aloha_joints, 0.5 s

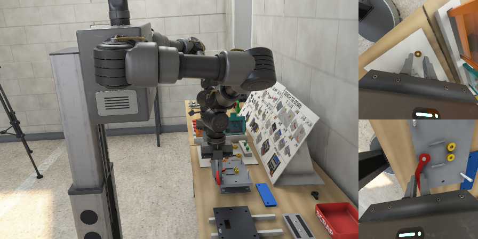R joints 85 -7 -124 108 -59 -14 -67, 344 -11 63, 0 0 -100, 100 0 0, 10. L joints 77 55 -121 119 -55 -26 103, 344 360 38, 0 0 -100, 70 71 0, 26. Torso joints 859. Base. Camera 232 -1069 637, -1 95 -32, 100 -1 -6
[1.340, 0.966, -2.111, 2.083, -0.961, -0.449, 1.800, 0.23, 1.490, -0.130, -2.172, 1.889, -1.025, -0.252, -1.172, 0.09, 0.859, 0.000, 0.000, 0.000]

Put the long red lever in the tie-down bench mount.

[1.340, 0.966, -2.111, 2.084, -0.961, -0.449, 1.800, 0.23, 1.501, -0.136, -2.165, 1.893, -1.036, -0.237, -1.161, 0.23, 0.859, 0.000, 0.000, 0.000]
